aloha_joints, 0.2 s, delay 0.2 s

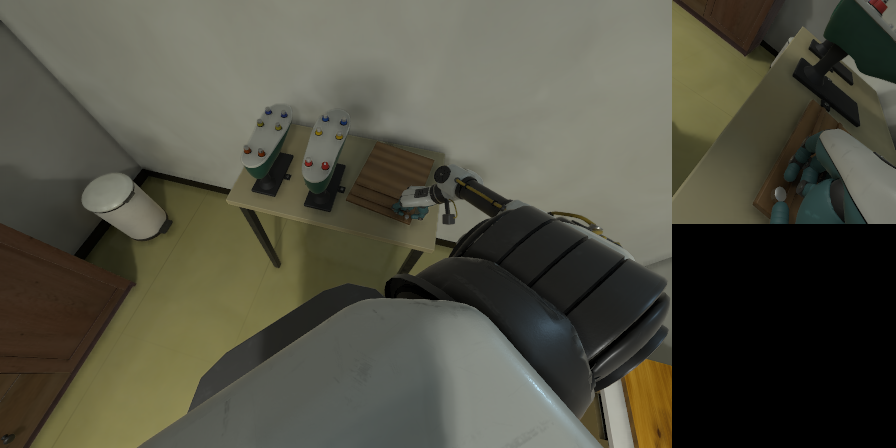R joints -16 51 79 91 -47 -69, 296 -478 19, 0 0 -100, 78 62 0, 12, tips 17 28 106, 18 66 108, 6 44 74, -10 40 66, -22 39 60. Torso joints 441. Base. Head -33 61. Camera 45 -42 785, 40 -26 -88, -54 -84 0
[-0.279, 0.887, 1.378, 1.595, -0.820, -1.207, 0.12, 0.017, 0.028, 0.106, 0.018, 0.066, 0.108, 0.006, 0.044, 0.074, -0.010, 0.040, 0.066, -0.022, 0.039, 0.060, 0.441, 0.000, 0.000, 0.000, -0.576, 1.067]

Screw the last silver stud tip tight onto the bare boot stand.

[-0.246, 0.853, 1.333, 1.577, -0.837, -1.238, 0.12, 0.017, 0.028, 0.106, 0.018, 0.066, 0.108, 0.006, 0.043, 0.074, -0.010, 0.040, 0.065, -0.022, 0.039, 0.060, 0.441, 0.000, 0.000, 0.000, -0.575, 1.067]
